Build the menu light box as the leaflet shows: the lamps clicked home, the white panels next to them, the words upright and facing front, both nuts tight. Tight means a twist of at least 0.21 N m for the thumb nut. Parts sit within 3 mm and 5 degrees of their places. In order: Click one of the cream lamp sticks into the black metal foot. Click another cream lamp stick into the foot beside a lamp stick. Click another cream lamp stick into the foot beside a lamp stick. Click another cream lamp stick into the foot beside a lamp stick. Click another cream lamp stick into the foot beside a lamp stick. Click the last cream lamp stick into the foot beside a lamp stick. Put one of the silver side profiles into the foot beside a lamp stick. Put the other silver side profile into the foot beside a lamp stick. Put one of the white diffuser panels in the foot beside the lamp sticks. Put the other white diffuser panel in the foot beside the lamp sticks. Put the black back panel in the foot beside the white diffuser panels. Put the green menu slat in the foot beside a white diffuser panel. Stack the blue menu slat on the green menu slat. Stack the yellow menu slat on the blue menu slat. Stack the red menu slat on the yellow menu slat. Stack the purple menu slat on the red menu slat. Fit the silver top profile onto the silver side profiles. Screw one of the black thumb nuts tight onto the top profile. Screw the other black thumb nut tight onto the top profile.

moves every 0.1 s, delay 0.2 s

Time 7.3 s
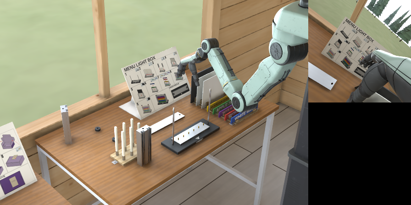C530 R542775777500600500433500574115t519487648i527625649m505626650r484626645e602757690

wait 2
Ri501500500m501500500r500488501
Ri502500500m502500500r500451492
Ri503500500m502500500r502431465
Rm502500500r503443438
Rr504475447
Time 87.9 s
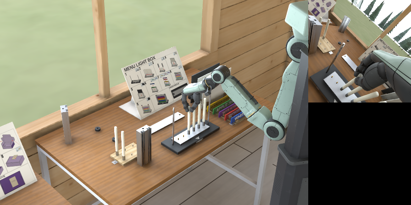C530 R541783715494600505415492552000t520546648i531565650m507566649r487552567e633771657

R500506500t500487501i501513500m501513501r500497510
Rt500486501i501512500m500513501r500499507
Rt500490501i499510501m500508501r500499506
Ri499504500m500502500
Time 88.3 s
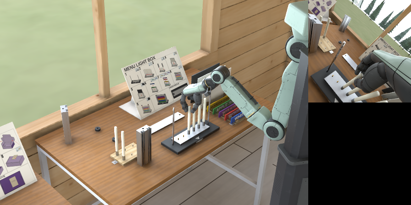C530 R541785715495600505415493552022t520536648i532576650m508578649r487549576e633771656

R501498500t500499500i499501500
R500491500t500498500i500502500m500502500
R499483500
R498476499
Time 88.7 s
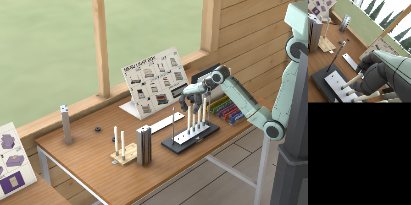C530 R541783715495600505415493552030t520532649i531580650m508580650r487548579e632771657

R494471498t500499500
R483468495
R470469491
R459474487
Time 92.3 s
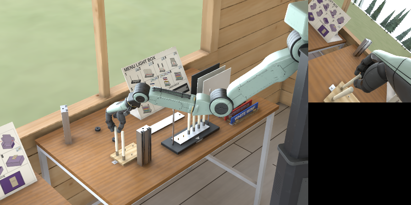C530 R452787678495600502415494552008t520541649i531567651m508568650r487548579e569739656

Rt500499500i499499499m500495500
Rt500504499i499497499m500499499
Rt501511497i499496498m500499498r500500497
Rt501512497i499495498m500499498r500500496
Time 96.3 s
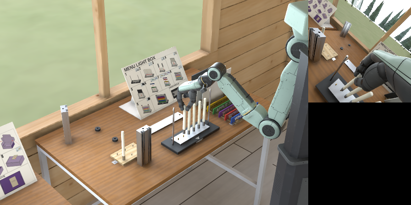C530 R535778709492600502415492552002t519544648i531565650m508565649r486551567e628770658

R499502499
R499504499
R499503499
hold
hold
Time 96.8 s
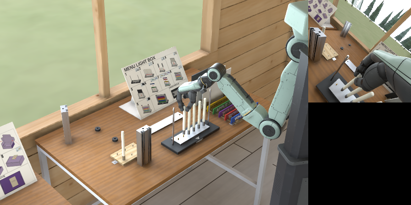C530 R534779709492600502415492552002t519544648i531565650m508565649r486551567e629770658

hold
R501500501
R501501501
R500502501
R500504500
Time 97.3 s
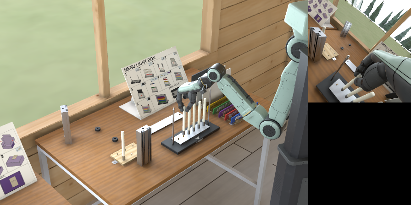C530 R534779709492600502415492552002t519544648i531565650m508565649r486551567e629770658

R500504500
R500503500
R500502500
hold
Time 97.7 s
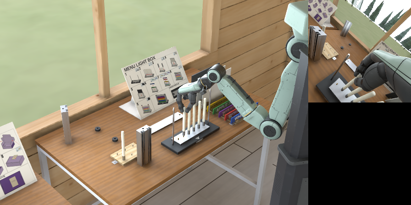C530 R534780709492600502415492552002t519544648i531565650m508565649r486551567e629771657

hold
R500501500t504515495i498490496m499495498
R500502500t504517494i497489496m499494497
hold
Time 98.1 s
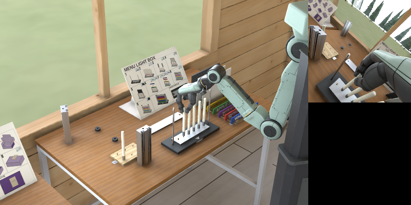C530 R534781709492600502415492552002t519544648i532565650m508565649r486551567e630771657

R500503500
R501506500m500495498
R501510500
R501512500499500500500
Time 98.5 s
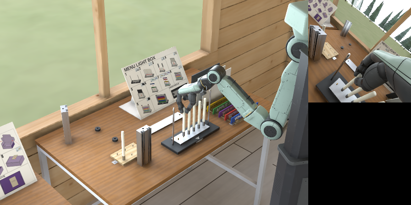C530 R534781709491600502415492552001t520545648i531565651m508564649r486551567e630771657

R501512500
R500512500
hold
R500507500500500499500i497487495
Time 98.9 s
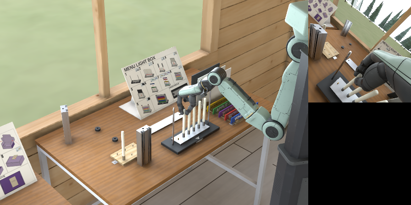C530 R534783709490600501415491552000t520545648i531566651m508564649r486551567e631771656

hold
Rt503512496i498490496m500497498
R500504500t501504499i499497499m500499500
R500502500t500499500i499501500m500501500
R500502500i499501500
R500502500t500499500i499501500m500501500
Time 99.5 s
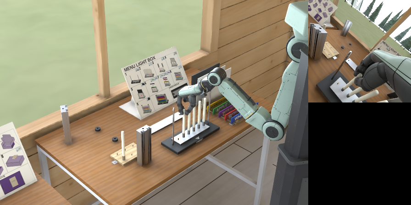C530 R534783709491600501415491552002t520544648i532566651m508564649r486551567e631771656

Rt500499500m500502500
Rt500497500i500503500m500504501
Rt500493500i500510500m500510501r500499503
R500499500t500498500i499505499m500506501r500498506
R500492500t500497500i499504499m500505500r501499506
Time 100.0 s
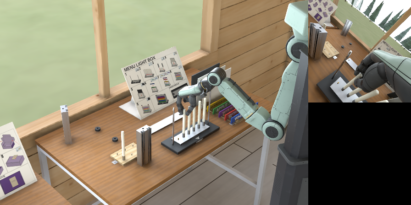C530 R534784709491600501415492552015t519539648i531574651m508571649r486550569e631771656

R500484500t500495500i500503499m500505500r501499506
R499478500t500490501i500507500m500508501r500499506
R496473498500501500500i500507500m500508501
R487469493500502500500i500504500
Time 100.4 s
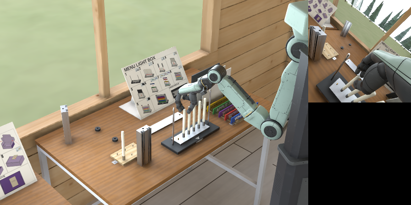C530 R534778709491600501415492552025t519534648i531578650m508577650r487549577e629770658

R477466486500503499500t500499500r500500501
R468469480500504499500t500501500
R461475476500505499500
R457484474500505499500
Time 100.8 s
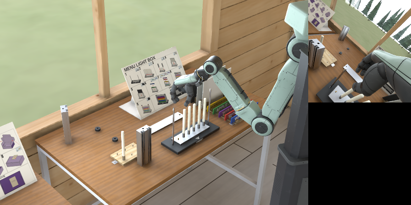C530 R525764703492600502417492555034t519529649i531582650m508582650r486548579e615767662

R456490473500504499500
R455497473500504499500
R454502473500504500500
R454507474500504500500
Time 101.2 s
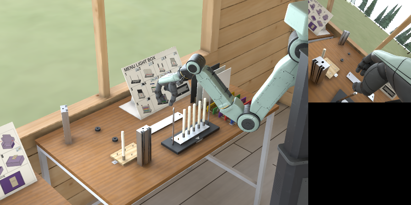C530 R503759690494600503422494562033t519530649i531582650m508582650r486548579e599761660

R454510475501504501500
R454512476501504501500
R455514477500504501500
R455516479500504501500
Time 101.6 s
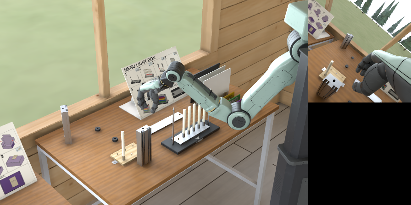C530 R483764679495600504426494567033t519530649i531582650m508582650r486548579e586754654

R456519480500504501500
R461520482500503501500
R468521486500503501500
R480520492500502501500
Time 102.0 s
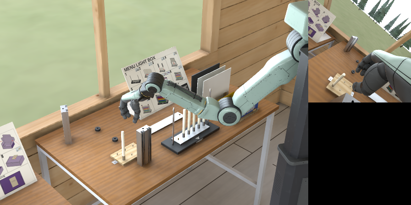C530 R465772670496600504430495571033t519530649i531582650m508582650r486549579e574745649

R492517497500501501500
R499511501
hold
hold
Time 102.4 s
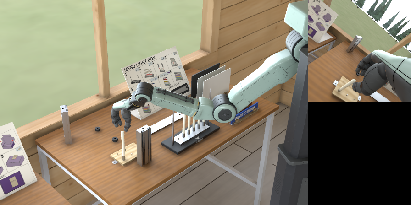C530 R461778668496600504431495572033t519530649i531582650m508582650r486549579e571742648

hold
R500505500t500502500i500499500m500498500
R500511499t500506500i500495500m500494500
R501516499501500500500
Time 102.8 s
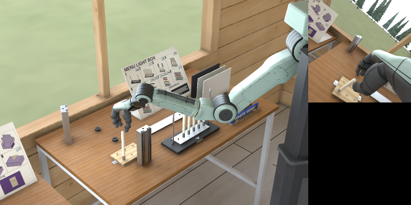C530 R461779668496600504431494572032t519531649i531582650m508582650r486549579e571742648

R501518500t500505500i500495500m500494500
R500515500t500505500i500495500m500494500
R500510500t500505500i500495500m500494500
Rt500505500i500495500m500494500
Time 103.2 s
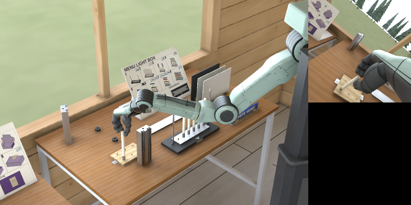C530 R461787668496600505431494572016t520538649i531574650m508573650r486549579e573743648

R500501501t500505500i500495500m500494500
Rt500505500i500495500m500494500
R500500500t500505500i500495500m500494500
Rt500502499i500499500m500498499
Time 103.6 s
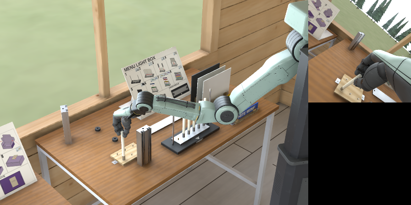C530 R461787668496600505431494572005t520543649i531569650m508566651r486549579e573744648

Rt500507498i499497499m500498498
Rt501512496i498495498m500496497r500500497
Rt501514495i498494497m500494497
Rr500500496
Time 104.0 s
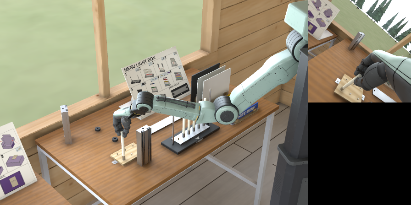C530 R461787668496600505431494572003t520545649i531568650m508565650r486549578e573744648

Rt501513496i499492497m499493497r500500497
R501498500r500500497
R501492500r500501497
R501485500i498491497m500497498r500501497
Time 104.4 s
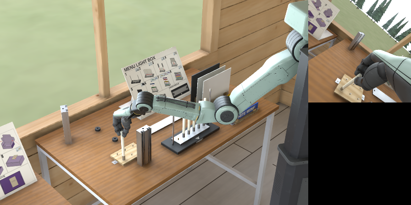C530 R461787668496600505431494572000t520546648i531569650m507562649r486549573e573744648

R502480502
R506477505500499500500t500510497m501499500r500501497
R515474513500498500500t500507498i498492498m501500501r500501497
R525473521499498500500t500508498m500499500
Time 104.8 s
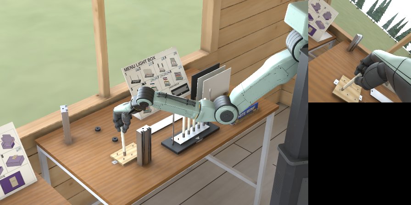C530 R462779669495600505431493572000t520547648i531569650m508562649r486550570e573744648

R532476528499498500500t501510497i498491497m500498499r500501498
R535479533500497500500t501512496
R536484535500497500500i498491497m500498499
R537488536500497500500
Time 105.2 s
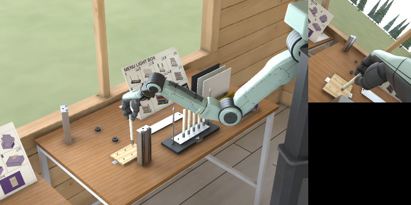C530 R475768681494600504428493569000t520546649i531569650m508562649r486551567e581750654

R538492537500497499500
R540495537500497499500i498490496
R541498535500496500500
R543501532500496500500
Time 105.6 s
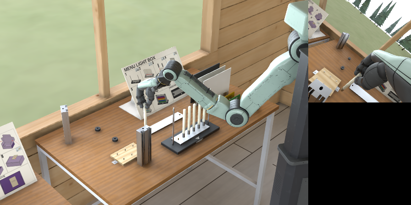C530 R494764699493600504424492565000t520547649i532569650m508563649r486551567e591757661

R545504527500496499500
R546508521500495499500
R546512509500494500500
R543516497500494500500
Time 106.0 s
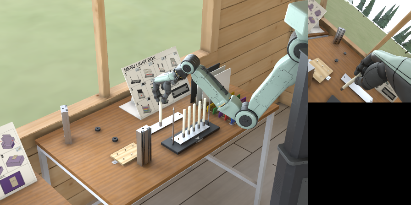C530 R511766709492600504420492560000t519547648i532568650m508563649r486551567e605763665

R534520486500495500500
R524522480500496500500
R513521485500497499500t502510497i497492497m500499499
R504518493t502508498
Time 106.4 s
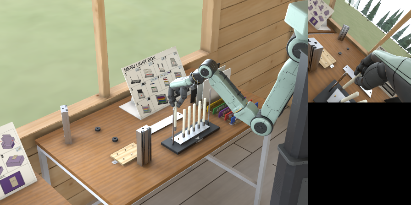C530 R526774704491600503416491553000t519547648i532568650m508563649r486551567e622769659

R500511498m500499500
R500504500499500500500t502508497
Rm500500501
hold
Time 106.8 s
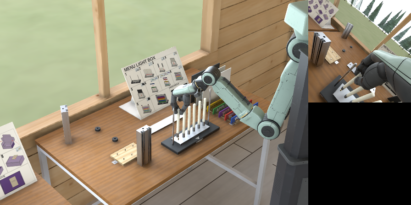C530 R527779702492600503415491552001t520546649i531569650m508563649r486551567e626770657

hold
R502501501
R503501501
R503501500
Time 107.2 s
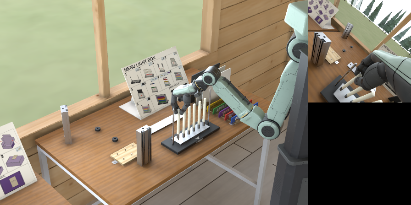C530 R528779702492600503415492552001t520546648i531569650m508562650r486551567e626770657

hold
hold
hold
R499500503
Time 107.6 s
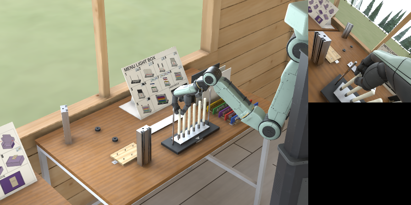C530 R529779702492600503415492552001t520546648i531569650m508562650r486551567e627770657

R498501505
R498502504
R499503501
R500504500
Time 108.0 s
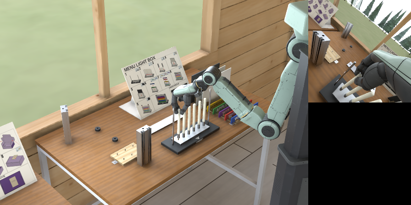C530 R528780704492600502415492552001t520546648i531569650m508562650r486551567e626770657

R501504499
hold
Rt502510497i498491497
Rt502511497i498490497m500500499
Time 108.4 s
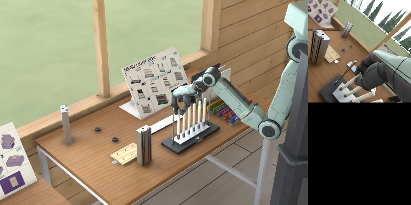C530 R528781704491600503415491552001t520546648i531569650m508562650r486551567e627770657

Rt502512496m500499499
Rt502514496i497488496m500498499
R500502500t502516495i497487495m500497499
R500503500
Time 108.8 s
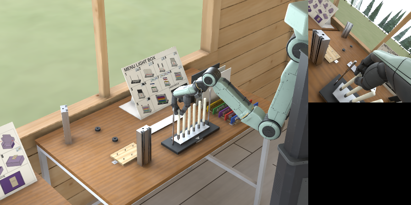C530 R528781704491600503415491552000t520547648i531569650m508563649r486551567e627770657

Rt503516494
R500504500
R500505498502500500500
R500506496503500499500
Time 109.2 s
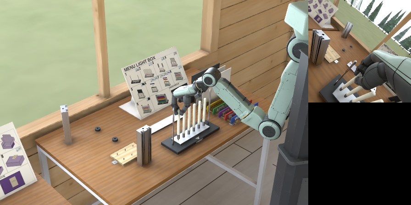C530 R528781704491600503415491552000t520547648i531569650m508562649r486551567e627770657

R500507496503500499500
R500510497
R500512498
R500513500
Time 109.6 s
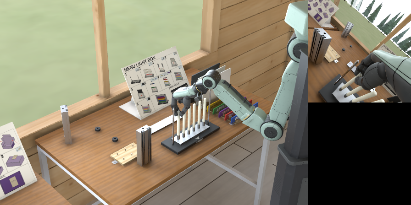C530 R528782702491599507415489552000t519548648i531569650m508562649r486551567e629771656

R500512500
hold
R501509500
hold
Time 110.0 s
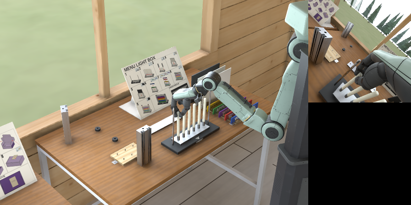C530 R528783702491599507415489552000t519549648i532569650m508562649r486551567e629771655

Rt503510496i497490496m500498499
R501506500t501503499i499497499m500499500
R501504500t500499500i500501500m500501500
R500503500
Rm500502500
Rt500499500i499500500
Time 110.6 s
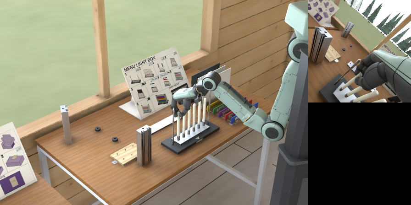C530 R528784702491599507415489552001t519547648i532571651m507562649r486551567e629771655

Rt500497500i500502500m500505501
Rt500492500i499506499m500512501r500499504
Rt500489501i499509499m501518501r500499506
Rt500490501r500499506
